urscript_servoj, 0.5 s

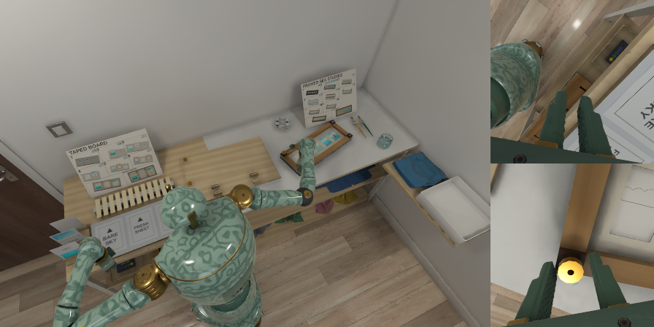R joints -57 44 86 86 117 -124 156, 63 -720 62, 0 -1 -100, 29 -96 1, 36. L joints 78 82 -53 139 143 -127 13, 342 328 146, 0 0 -100, 100 2 0, 14. Torso joints 247. Base. Camera -324 153 1382, 40 -41 -82, -73 -69 -1
servoj([-0.9914, 0.7709, 1.5037, 1.5002, 2.0372, -2.1618, 2.7159]) # right
rq_move(171) # right
servoj([1.3618, 1.4226, -0.9242, 2.4202, 2.4917, -2.2160, 0.2304]) # left
rq_move(223) # left
set_torso([0.247])
set_base([0.000, 0.000, 0.0000])

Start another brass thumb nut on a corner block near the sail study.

servoj([-0.8561, 0.8223, 1.4661, 1.6095, 2.1962, -2.2214, 2.7295]) # right
servoj([1.3601, 1.4228, -0.9245, 2.4196, 2.4892, -2.2141, 0.2281]) # left
set_base([0.000, 0.000, -0.0001])
